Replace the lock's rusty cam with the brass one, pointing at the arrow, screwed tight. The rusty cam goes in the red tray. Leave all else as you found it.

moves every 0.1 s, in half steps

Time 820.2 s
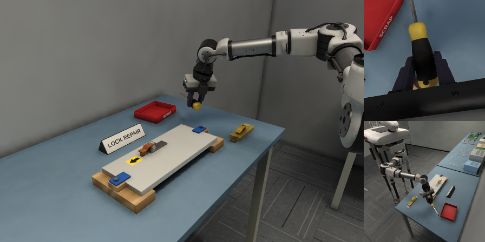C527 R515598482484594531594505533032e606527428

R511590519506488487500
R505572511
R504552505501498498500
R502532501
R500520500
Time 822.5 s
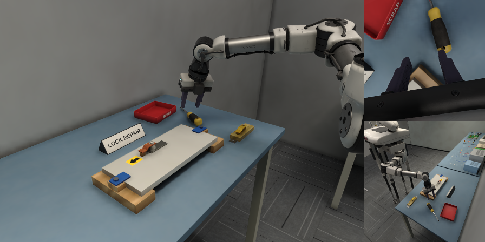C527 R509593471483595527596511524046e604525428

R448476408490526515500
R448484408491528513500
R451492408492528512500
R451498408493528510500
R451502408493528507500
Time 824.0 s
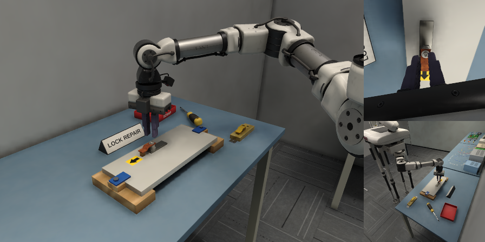C527 R479592414500600500590500457014e568525429

R499502497498564499500
R502500501499590502500
R502500501501606503500
R499500502500614500500
R500500500500616500500
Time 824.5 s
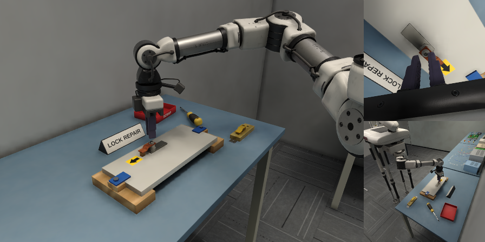C527 R479592414500600500535500406014e568520427

R500500500500616500500e500500500
R500498500500614500500
R500500500500602500500e500498500
R500500500500582500500
R500502500500548500500
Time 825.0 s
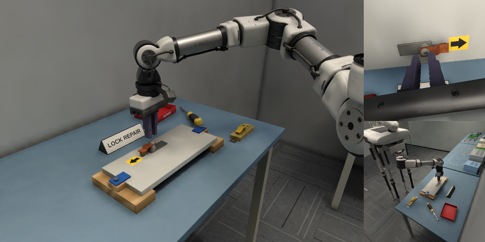C527 R479592414500600500442500418014e567519427

R499500502500518500500
R500500500
R501500498500500500500
hold
R500500500
hold
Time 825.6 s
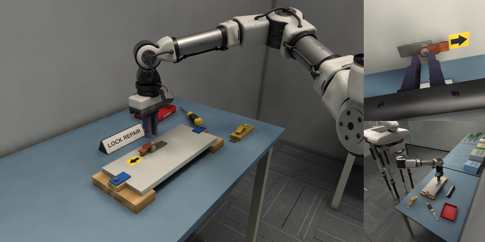C527 R479592414500600500439500421014e567518427

R500504500
R499510497
R498516496
R498520496
R498518499
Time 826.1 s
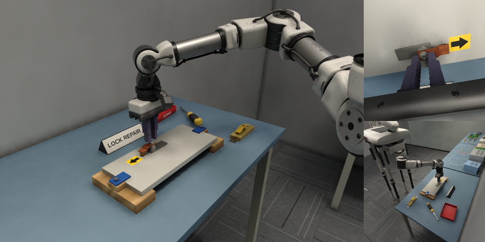C527 R479596413500600500439500421014e567519427

R500516500
R500512500
R500508500
R500504500
R502502501500500500496
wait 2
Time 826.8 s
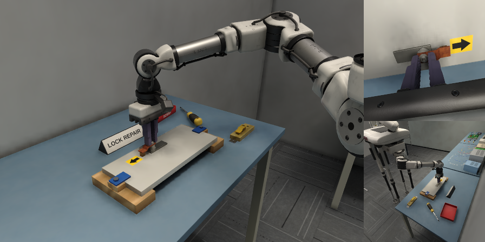C527 R479598413500600500439500420014e566521427

hold
hold
R500502500500500500497
hold
hold
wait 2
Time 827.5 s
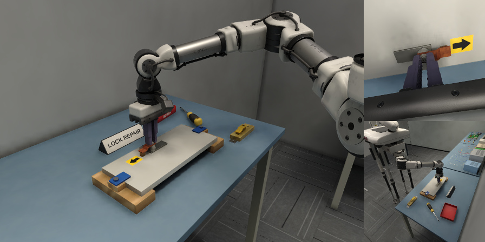C527 R479598413500600500439500421010e566520427

R500502500500470500500
R500502500500438500500
R500502500500410500500
R500502500500394500500
R500502500500384500500
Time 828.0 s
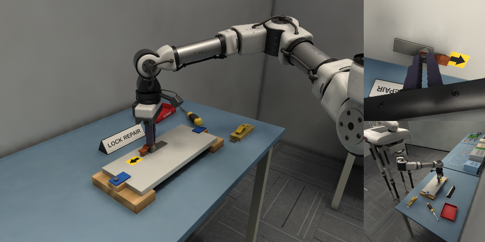C527 R479598413500600500492500400010e567524428

R500500500500382500500
R500500500500382500500
R499500502500384500500
R499500502500384500500
R499500502500384500500
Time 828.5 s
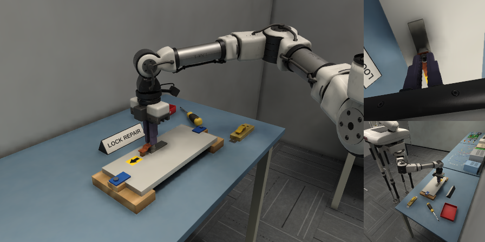C527 R479598413500600499582500443010e567529430

R499500502502384501500
R499500502502384501500
R498500503500384500500
R498498503500384500500
R496498502502384501500
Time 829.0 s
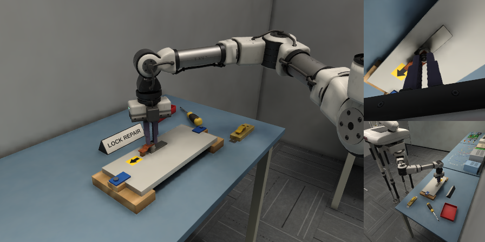C527 R480598413500600499591500542010e568533431

R496498502502384501500
R496498502502384501500
R496498502502386501506
R496498502502400501500
R494498501500422500510
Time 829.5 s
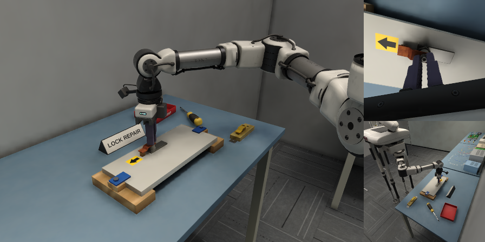C527 R480598413500600500521500598010e568536431

R494498501500454500500
hold
R500500500
R500500500501506503500
R500500500501532503500
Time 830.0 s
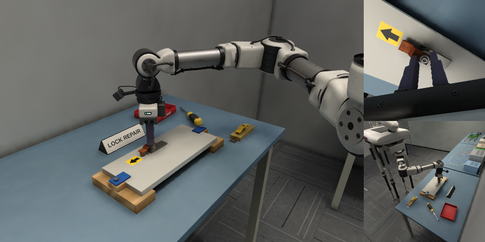C527 R479597413500600500494500600020e567537431

R500500500500562500500
R502500501500590500500
R500500500500606500500
R501500498500614500500
R500500500499616502500
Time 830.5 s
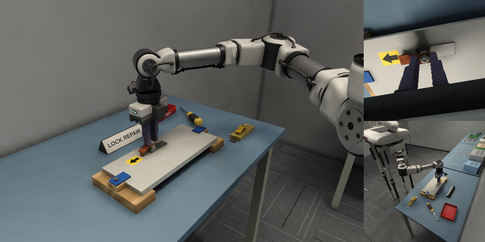C527 R479597413500600500567500574020e567534431

R500500500499616502500
R500500500500616500500
R500500500500616500500
R500500500499618502500
R500500500499618502500
